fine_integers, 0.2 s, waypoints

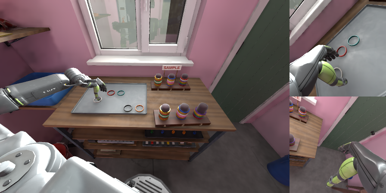R 450 -384 355, 0 0 -100, 100 0 0, 96, tips 15 -12 123, 21 106 124, 4 106 125, -13 107 122, -28 104 102. L 436 495 73, -1 -1 -100, -97 -23 1, 74, tips 15 -2 124, 21 -91 125, 4 -92 125, -12 -92 122, -27 -90 109. Base. Head 23 43. Camera 97 33 511, 67 28 -68, 39 -92 0
44957,-38370,35509,-22188,-22215,5,9600,1495,-1202,12307,2111,10563,12425,395,10632,12533,-1254,10667,12163,-2814,10435,10223,43576,49477,7284,24494,-19448,4,7446,1509,-208,12443,2127,-9145,12544,364,-9161,12521,-1230,-9155,12208,-2709,-9009,10881,0,0,0,3990,7510

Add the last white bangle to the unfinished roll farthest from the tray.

44961,-38375,35509,-22182,-22206,10,9600,1492,-1200,12307,2113,10562,12425,393,10631,12533,-1256,10666,12164,-2815,10434,10224,42907,53379,5011,24656,-19351,42,7463,1518,-184,12444,2122,-9190,12541,367,-9179,12522,-1227,-9173,12207,-2784,-9355,10737,1,12,1,3987,7510
